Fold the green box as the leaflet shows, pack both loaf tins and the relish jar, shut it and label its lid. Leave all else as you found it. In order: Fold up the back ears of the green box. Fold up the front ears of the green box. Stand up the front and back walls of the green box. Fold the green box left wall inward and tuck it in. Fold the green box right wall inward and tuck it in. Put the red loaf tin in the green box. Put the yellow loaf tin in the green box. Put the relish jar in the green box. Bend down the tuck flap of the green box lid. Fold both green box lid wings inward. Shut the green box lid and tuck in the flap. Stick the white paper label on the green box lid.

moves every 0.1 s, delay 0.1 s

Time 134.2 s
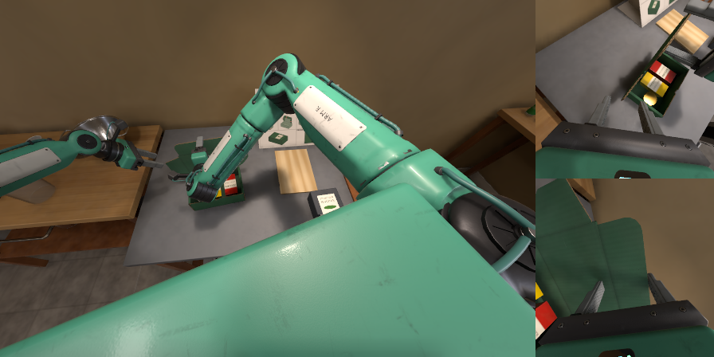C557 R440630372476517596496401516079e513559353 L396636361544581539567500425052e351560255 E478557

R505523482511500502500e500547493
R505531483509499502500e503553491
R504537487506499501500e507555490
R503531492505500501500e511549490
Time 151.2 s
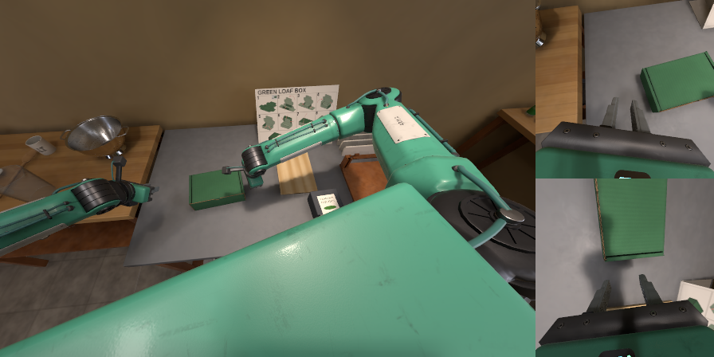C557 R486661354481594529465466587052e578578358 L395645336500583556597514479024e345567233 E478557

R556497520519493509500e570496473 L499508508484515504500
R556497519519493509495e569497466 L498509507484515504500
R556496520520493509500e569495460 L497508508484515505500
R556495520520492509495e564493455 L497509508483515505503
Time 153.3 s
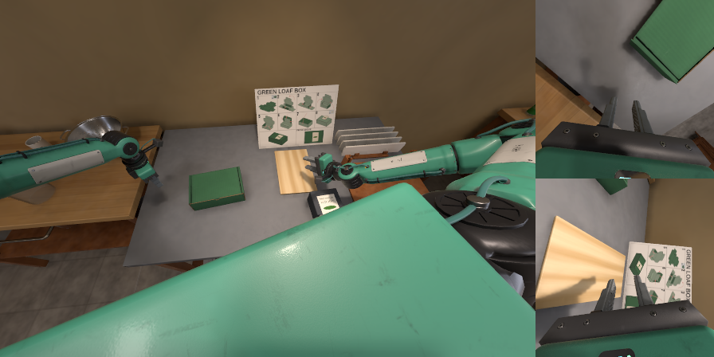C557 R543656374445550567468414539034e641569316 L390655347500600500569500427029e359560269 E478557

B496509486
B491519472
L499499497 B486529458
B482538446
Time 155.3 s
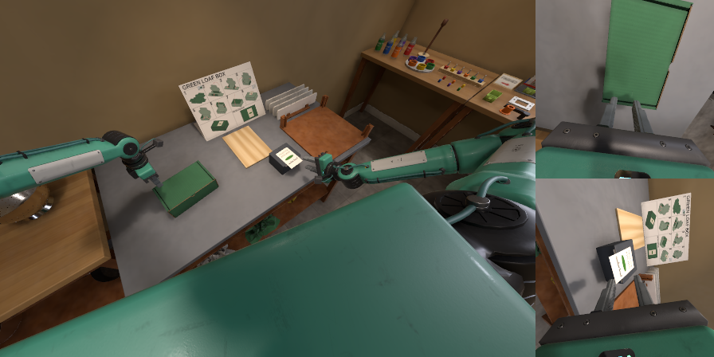C557 R543656374445550567468414539034e641569316 L390655347500600500569500427029e358560269 E478557

hold
hold
hold
hold
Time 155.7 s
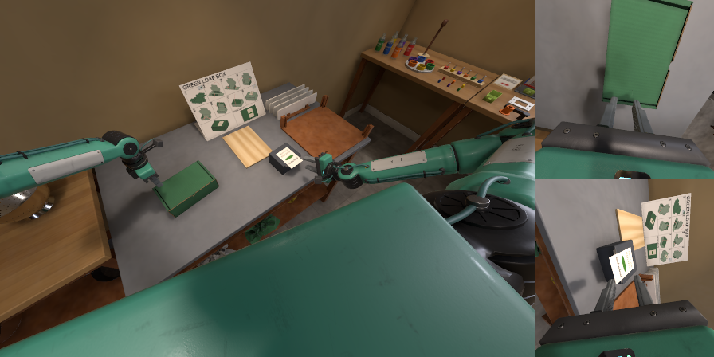C557 R543656374445550567468414539034e641569316 L390655347500600500569500427029e359560269 E478557

R495520505501499500500
R490538512
R486535518500499500500
R484519520
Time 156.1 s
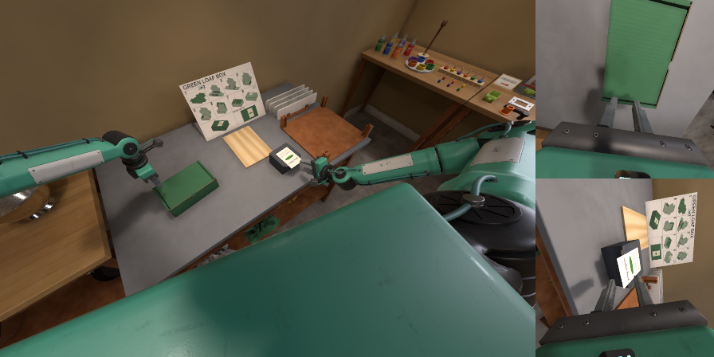C557 R541666378444550566468413538034e637574321 L390655347500600500569500427029e358560270 E478557

R484507518
R486501514
R492499508
R497499502
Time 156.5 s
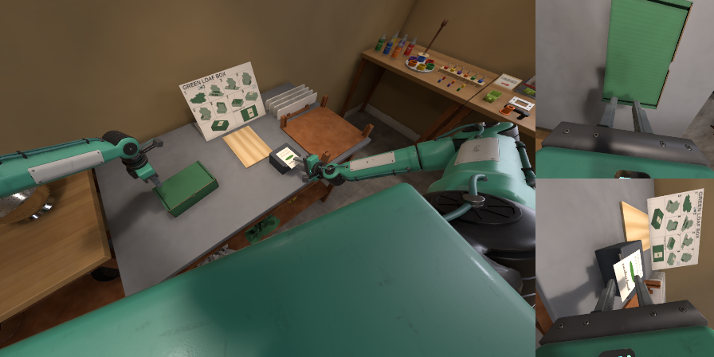C557 R535670385444550566468413538034e631580326 L390655347500600500569500427029e359560269 E478557

hold
R500498499501500500494
hold
R500499499500500500494
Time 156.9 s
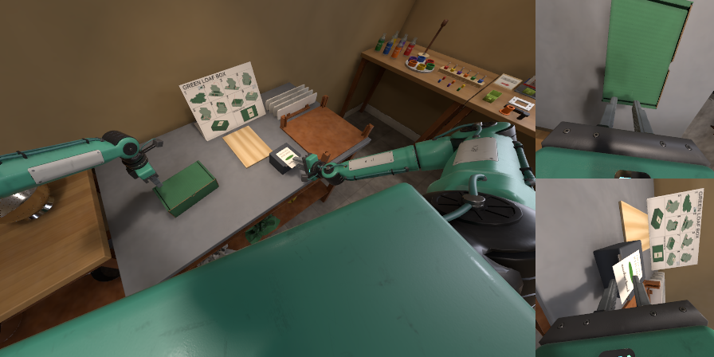C557 R534670385444550566468413538028e631580327 L390655347500600500569500427029e359560269 E478557

hold
R499499499500500500494
hold
R500499499500500500494
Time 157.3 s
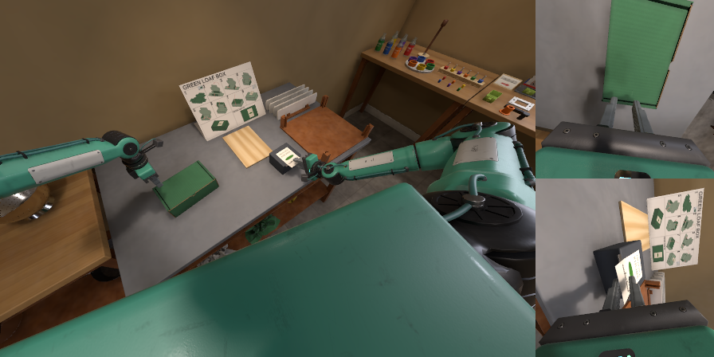C557 R534670385444550566468413538016e631580327 L390655347500600500569500427029e359560269 E478557

hold
R500499499500500500497
hold
R500499499500500500497
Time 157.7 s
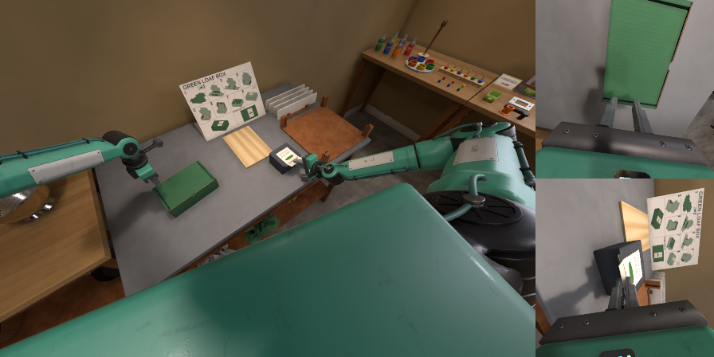C557 R534670385444550566468413538004e631580327 L390655347500600500569500427029e359560269 E478557

hold
hold
hold
R501503498499500499500
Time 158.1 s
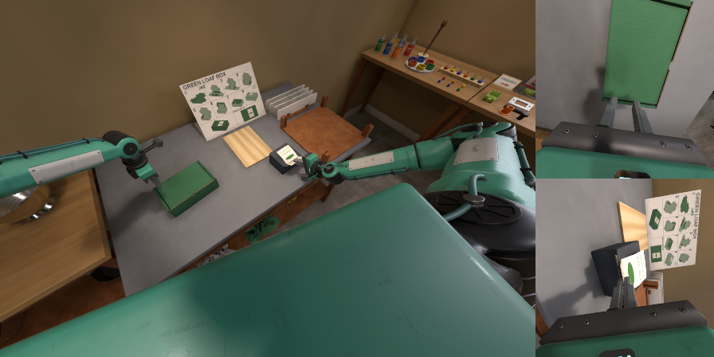C557 R534669386444549567468413537000e631580327 L390655347500600500569500427029e359560270 E478557

hold
hold
R502489497e502491501
R503474495e508482497
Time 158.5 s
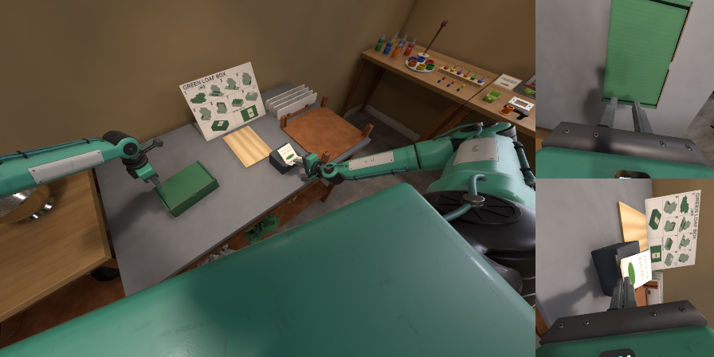C557 R534669386444549567468413537000e631580327 L390655347500600500569500427029e359560270 E478557

R506457493e516473490
R506451488e518473485
R498451484e513477488
R484457483500499501500
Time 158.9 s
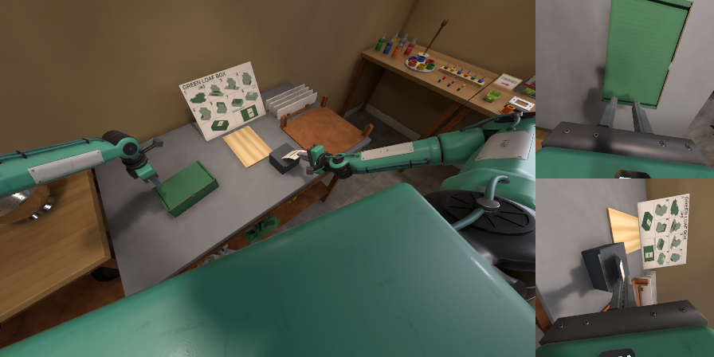C557 R536652382444550566468413538000e637571322 L390655347500600500569500427029e358560269 E478557

R464474484501499501500 L499500499
R447492486502499501500
R438501486502499501500
R437502485502499502500e454525540
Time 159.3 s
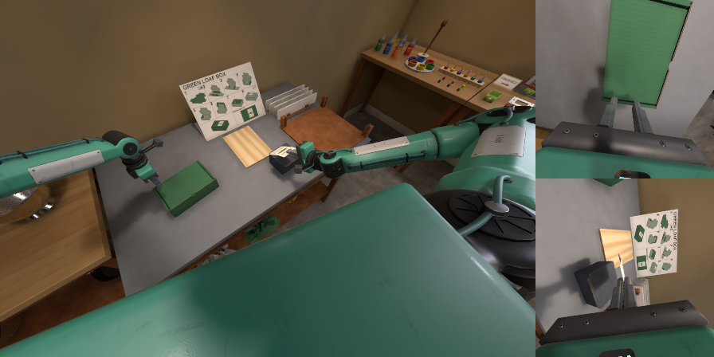C557 R520643376443548566468412536000e633570327 L390655347500600500569500427029e358560270 E478557

R438500485502499502500e450524538
R438499484502499502500e448525534
R439500484502499502500e446526529
R439500485503499502500e444525525
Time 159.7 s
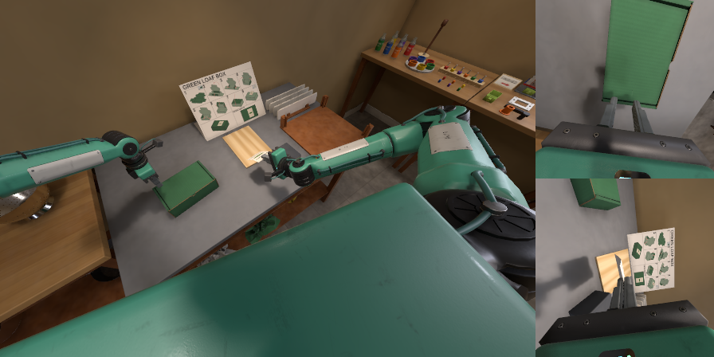C557 R494644370441545567470411534000e614581342 L390655347500600500569500427029e359560269 E478557

R438501486503499502500e439524522
R440501486502499502500e440521517
R440500485502499502500e440520513
R439500484502499502500e438520508
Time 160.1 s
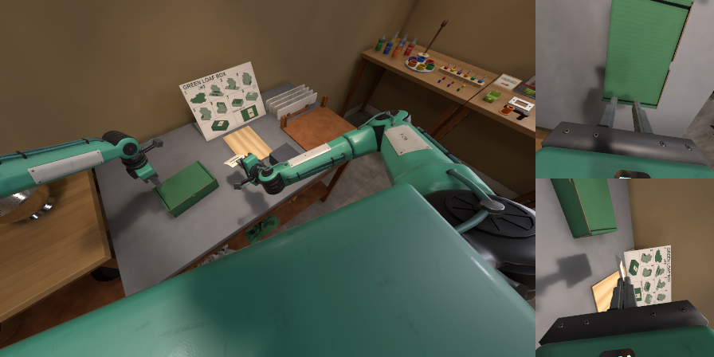C557 R469644365439541567473409530000e590590350 L390655347500600500569500427029e359560269 E478557

R440500485502499502500e439518504
R440500485502499502500e439516500 L500499499
R441501485502499502500e440515496
R441500486502499502500e441512493
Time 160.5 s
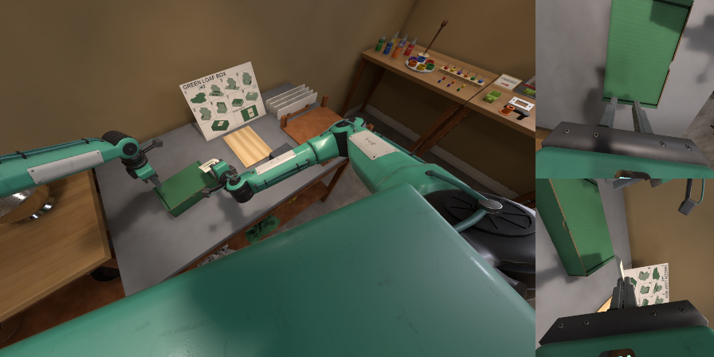C557 R443645359437537568475407527000e565598353 L390655347500600500569500427029e359560269 E478557

R440500486e441510490
R445500486501499501500e446508488
R466499490
R489499496
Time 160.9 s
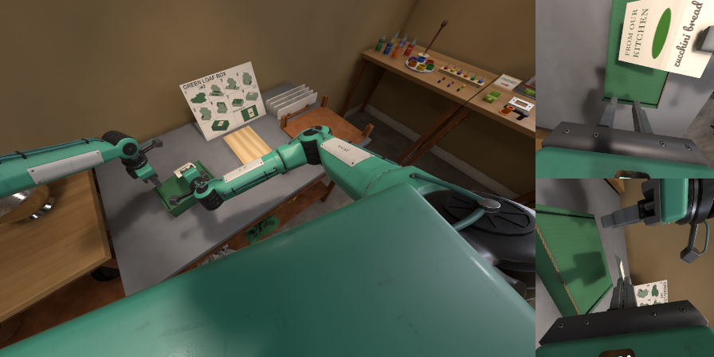C557 R419646353435535568476406525000e541603349 L390655347500600500569500427029e359560269 E478557

hold
hold
hold
hold
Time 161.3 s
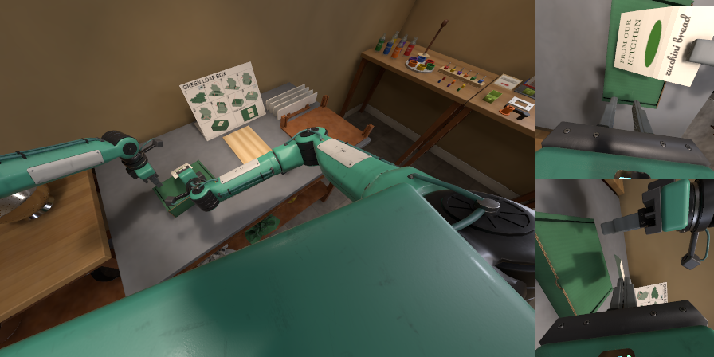C557 R418645353435535568476406525000e537603348 L390655347500600500569500427029e359560269 E478557

L499499498
hold
hold
hold
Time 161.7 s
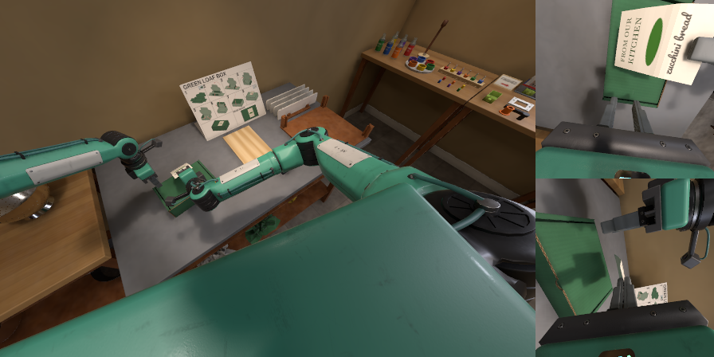C557 R418646353435535568476406525000e538603348 L390655347500600500569499427029e359560269 E478557

R503522499
R504543498e498521486 L503500502
R505548496e498523485 L515506515500499500500
R505538496e498517488 L529512530
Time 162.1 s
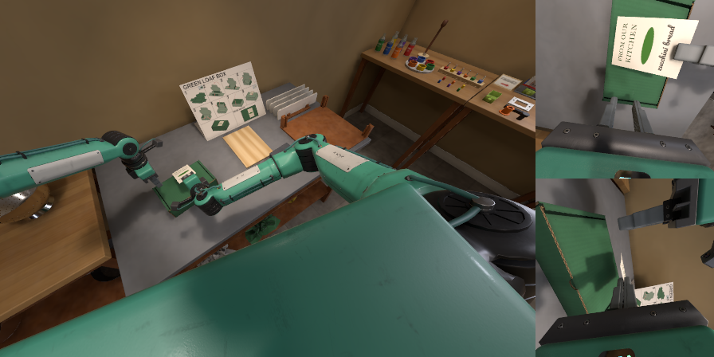C557 R419657353435535568476406525000e538608345 L390656348500600500569500427029e359560269 E478557

R506530497e498514490 L538516538500499501500
R506522497 L537517537
R504512497 L527524526
R501503498501500500500 L517531514
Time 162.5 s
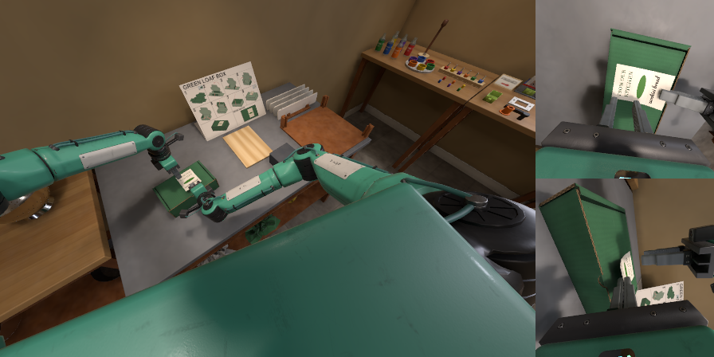C557 R420669351435535568476406525000e537614340 L404663363500600499570500428029e371566283 E478557

L507526504
L502517500
L500507500
L500506499
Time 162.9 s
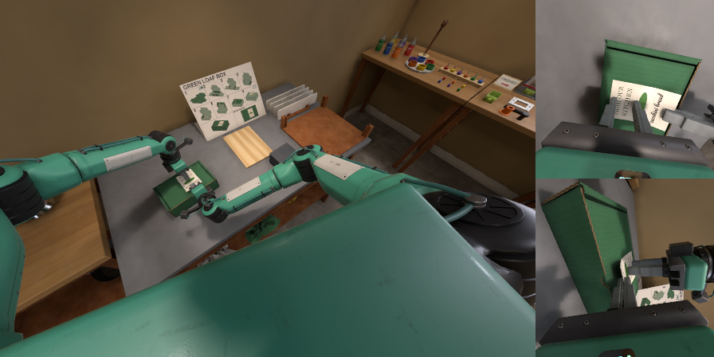C557 R420669352435534568476406524000e537615340 L407672366500600500570500428029e377574289 E478557

R501497498
R501495498500500500514
hold
hold
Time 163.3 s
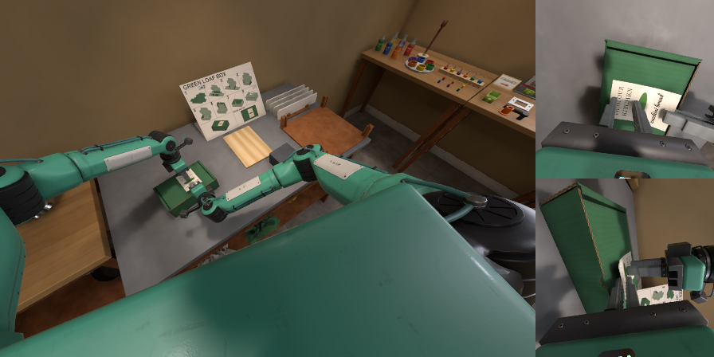C557 R420669352435534568476406524014e537614341 L407672366500600500570500428029e378574289 E478557

hold
R502498497 L501506499500500500503
R506497494 L501506499500500499503
R513495488500500500506 L501505499500500499503e502501501
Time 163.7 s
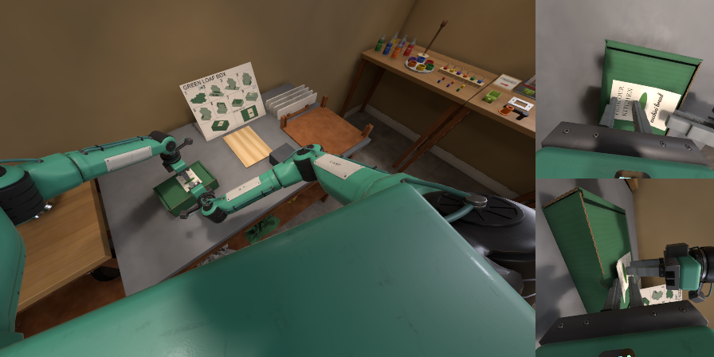C557 R420668352435534568476406524014e537614341 L406672366499600500570501428031e377574289 E478557

R522489479 L502498498
R527482473500500500525e519498505 L505492494
R528469471e518493508 L518491481
R525456472500500500529e516488511 L529494468
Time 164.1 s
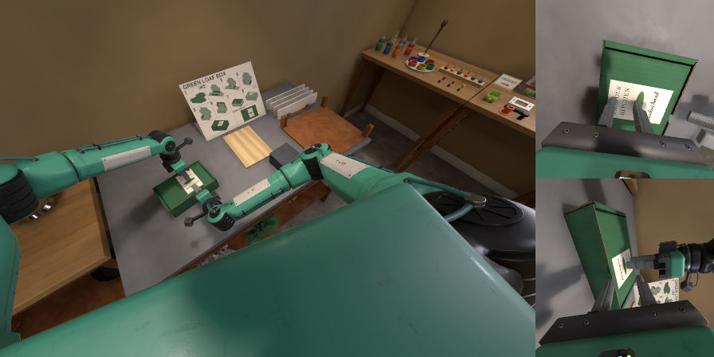C557 R430662342435535568476406525045e544615341 L408670364500600500570500428031e377572288 E478557

R519447478e510484512 L524504473
R512445487e505482512 L512511488
R505464495e501487508 L503511497
R501486499 L500502499
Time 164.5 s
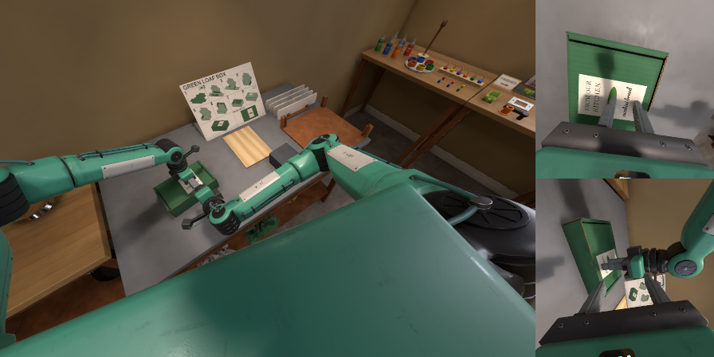C557 R437642335435535568476406525070e548609347 L416672356500600501570501428031e374571287 E478557

L498485497
L495465494499500500519
L488450485e479470483
L482447474500500500527e473467474
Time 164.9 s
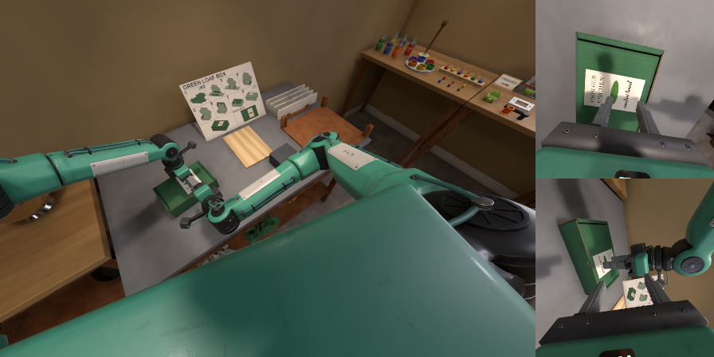C557 R437641334435535568476406525070e549608347 L415663354500600500570500428050e372567284 E478557

L477448467e469468465
Re500499500 L478454466e473473465
L486473478
L495489491
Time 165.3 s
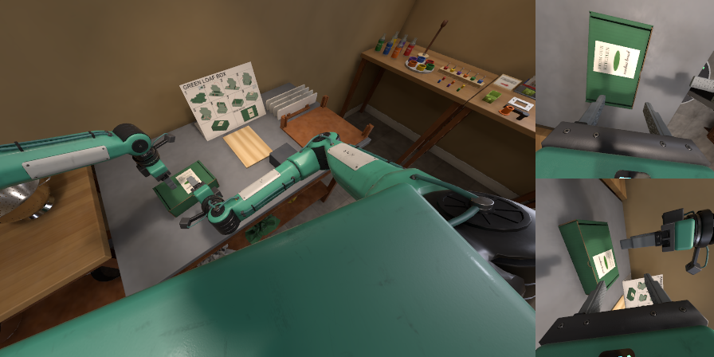C557 R437640335435534568476406525070e549608347 L406644342500600501570501429071e360554272 E478557

hold
hold
hold
hold
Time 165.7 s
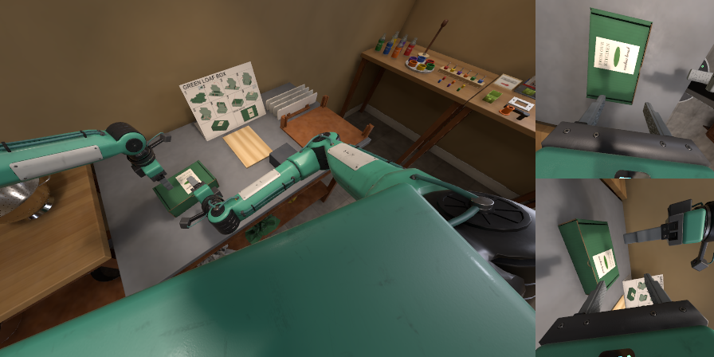C557 R437641334435535568476406525070e548608347 L405643341500600500570500428071e359552269 E478557

hold
R502499498
R502499499
L502499499
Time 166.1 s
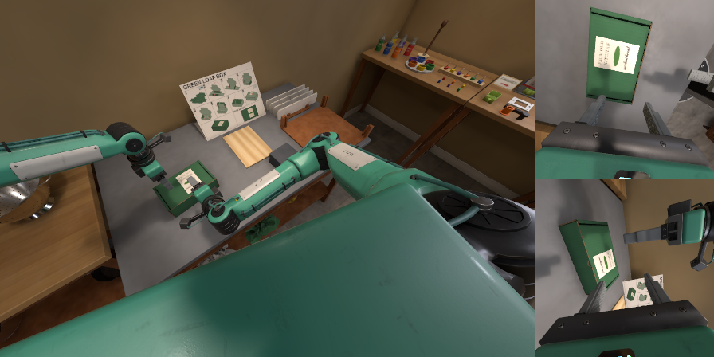C557 R437640334435535568476406525070e549608347 L405643341500600500570500428071e359552269 E478557

hold
hold
hold
hold
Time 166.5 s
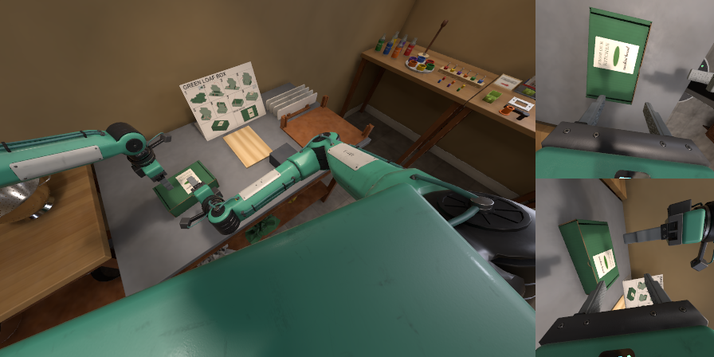C557 R437640334435535568476406525070e549608347 L405643341500600500570500428071e359552269 E478557

hold
hold
hold
hold
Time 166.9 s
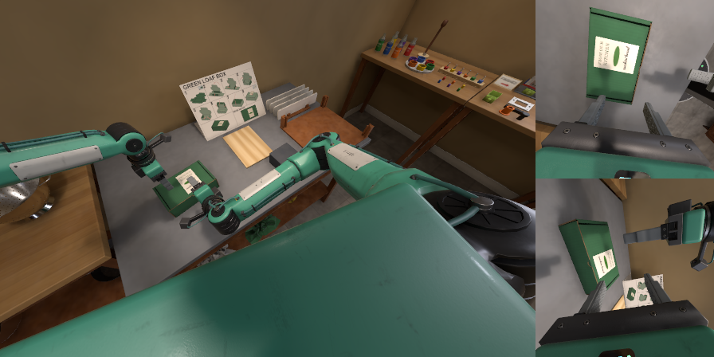C557 R437640334435535568476406525070e549608347 L405643341500600500570500428071e359552269 E478557

hold
hold
hold
hold
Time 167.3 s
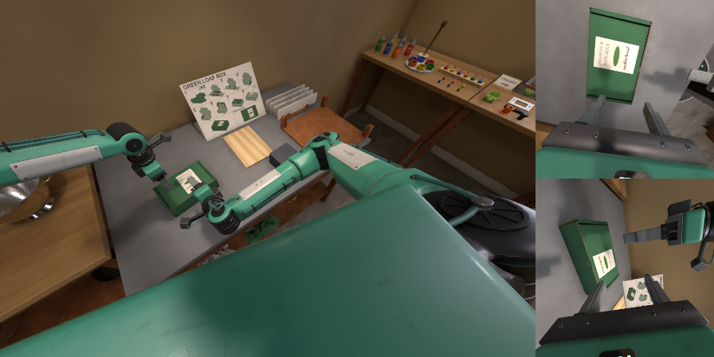C557 R437640334435535568476406525070e549608347 L405643341500600500570500428071e359552269 E478557

done
